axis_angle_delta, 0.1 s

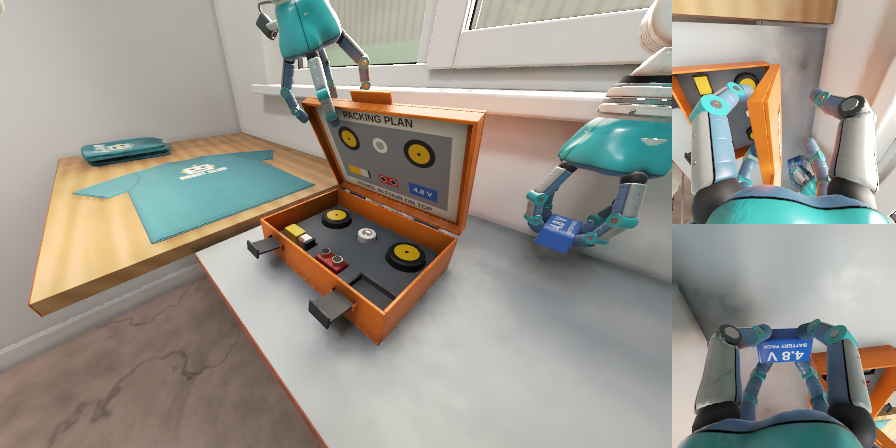R 463 -216 100, -6 5 -100, -12 99 6, 42, tips 0 -27 123, 28 0 122, 0 28 122, -28 0 122. L 545 107 226, 36 -25 -90, 92 23 31, 75, tips 0 44 123, 50 0 123, 0 -44 123, -44 0 123. Base. Head 12 33. Camera 165 19 260, 82 18 -55, 21 -98 0

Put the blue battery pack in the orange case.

right position: -0.5 1.4 0.0; rotation: -0.05 0.00 -1.00 4.8; gripper: 2.7; thumb: 0.0 2.1 -1.0; index: -2.9 0.0 -1.5; middle: 0.0 -3.0 -1.5; ring: 3.0 0.0 -1.6
left position: 3.6 -2.3 0.6; rotation: 0.56 0.82 0.07 3.7; gripper: 7.5; thumb: 0.0 0.0 0.0; index: -0.4 0.0 0.0; middle: 0.0 0.0 0.0; ring: -0.1 0.0 0.0
base: 0.0 0.0 0.0
